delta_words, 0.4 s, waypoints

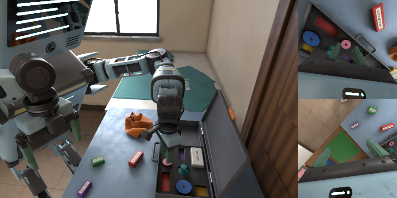R -233 361 371, 0 100 0, 59 0 81, 110. L 60 532 517, 0 100 1, -36 -1 93, 41. Base. Camera 603, 0 50 87, 100 0 0

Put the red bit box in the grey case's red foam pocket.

R right 0 L left 56 up 13 away 20 cw 25 tipleft 1 open 47
